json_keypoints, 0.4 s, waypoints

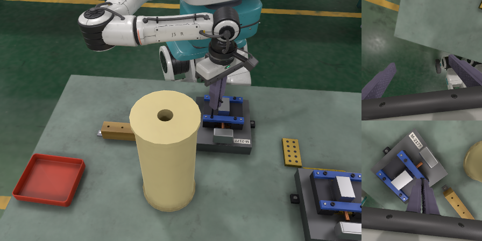R 410 -178 146, 0 0 -100, 30 -95 0, 4. L 397 363 293, 0 0 -100, 0 -100 0, 128. Base. Camera 952 -484 790, -61 22 -76, 34 94 0
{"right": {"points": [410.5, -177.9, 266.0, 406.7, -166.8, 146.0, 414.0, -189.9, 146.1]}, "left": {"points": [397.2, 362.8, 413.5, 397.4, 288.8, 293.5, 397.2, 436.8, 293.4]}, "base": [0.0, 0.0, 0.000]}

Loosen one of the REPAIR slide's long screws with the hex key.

{"right": {"points": [409.6, -175.4, 265.1, 402.6, -168.4, 145.1, 416.2, -183.0, 145.1]}, "left": {"points": [397.6, 362.5, 413.5, 397.8, 288.5, 293.5, 397.6, 436.5, 293.5]}, "base": [-0.2, 0.0, 0.000]}
